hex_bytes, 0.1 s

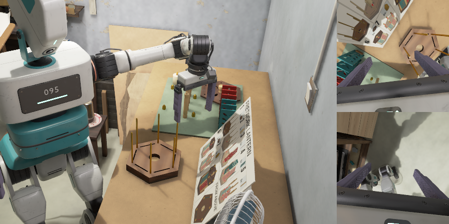R -506 800 737, 0 100 0, -100 0 -7, 128. L 118 748 1099, 0 100 0, -83 -1 -56, 128. Base. Camera 948, 2 56 83, 100 -4 0

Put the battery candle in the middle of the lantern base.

8008008008008008000008008008008008008000007FD800825
